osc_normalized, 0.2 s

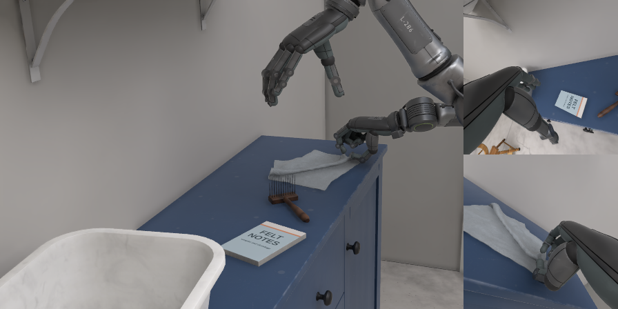R 452 -456 18, 34 -32 -88, 65 -60 47, 6, tips 21 39 128, 21 73 130, 8 52 86, -12 48 75, -25 46 70. L 709 26 330, 0 0 -100, -100 0 0, 114, tips 18 13 147, 25 -124 148, 5 -124 149, -15 -125 145, -33 -123 122. Camera 1033 1193 608, -14 -94 -31, -98 17 -6

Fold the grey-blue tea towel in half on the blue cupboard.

[-0.007, 0.007, -0.002, 0.005, 0.007, 0.000, 0.90, 0.000, 0.000, 0.000, 0.000, 0.000, 0.000, 0.000, 0.000, 0.000, 0.000, 0.002, 0.014, 0.000, 0.000, 0.000, 0.000, 0.000, 0.000, 0.000, 0.000, 0.000, -1.00, 0.000, 0.000, 0.000, 0.000, 0.000, 0.000, 0.000, 0.000, 0.000, 0.000, 0.000, 0.000, 0.000, 0.000, 0.000]
